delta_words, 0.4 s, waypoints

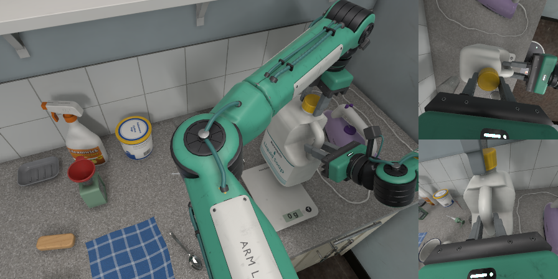R 289 578 448, -47 42 78, 86 1 52, 24. L 266 480 504, -1 100 1, 36 1 -93, 46. Camera 1717, 2 78 63, 100 -3 0

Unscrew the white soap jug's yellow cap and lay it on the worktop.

R left 1 up 1 tipaway 1 ccw 1 close 24 L left 2 up 21 near 2 cw 1 close 10
